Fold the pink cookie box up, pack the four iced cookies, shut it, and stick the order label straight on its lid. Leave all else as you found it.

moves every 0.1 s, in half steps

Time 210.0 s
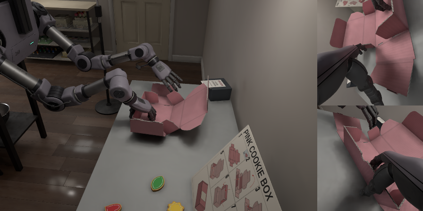C533 R481669481492599507593505537072t515504626i525591626m505591624r485592622l463591608e388645480 L514660542545586523454500589096t515537607i529368604m505367605r481367602l455375581e405632554

Rt500504500i500497500m500502502r500497500l501497501
Rt500504499i500497499m500502501r500497500l501497501
Rr500497500
Rt500504499i500497500m500501501r500496500l501497500
Rt500505499i500495500m500498501r501494500l501495500
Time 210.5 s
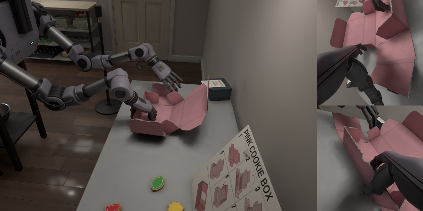C533 R482670481492599507593505537062t516510625i524587625m505588623r486587622l464586610e389644480 L514660541545586523454500589096t515537607i529368604m505367605r481367602l455375581e405632554

Rt500506499i500494500m500497501r501494500l501494500
Rt500506500i500494500m500496502r501494500l501495500
R495518503t499506500i500494500m500494502r500495500l501495500 L499500502493494505500
R493528502t499503500r500495500l501496500 L502496504485484511500
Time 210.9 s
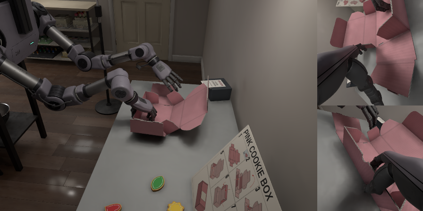C533 R483670481493599507593504537051t516516624i523579626m505585624r486579622l465579609e389644480 L514660541543588522452501588096t515537607i529368604m505367605r481367602l455375581e406632554

R490532502m500494502r500495500l501496500 L505494504481478516500
Rm500496502l501496500 L503494500479476519500
Rt500499500 L500496494479476519500
Ri500501500r500499500l500499500 L498494493480478517500
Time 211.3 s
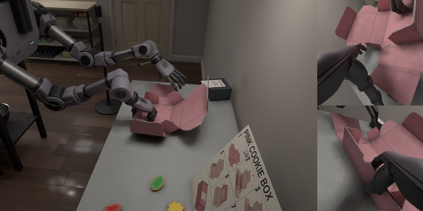C533 R483670482494600507593503537048t515516624i523576625m505582623r487575622l466574609e388644481 L515658541528595514437507577096t515537607i529368604m505367605r481367602l455375581e409628556

Rt500499500 L498496490480478517500
L498496490480476517500
R484530500i500502500 L498496490479474519500
L498496490480476517500
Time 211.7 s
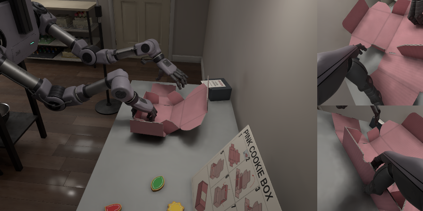C533 R483670482494600507593503537049t515515624i523576625m505582623r487574622l466574609e388644481 L515657539516599505425509565096t515537607i529368604m505367605r481367602l455375581e412624556

Rt500499500m500498502 L498498490480476517500
L498498487480476517500
L496500489480476517500
L497502492480476514500
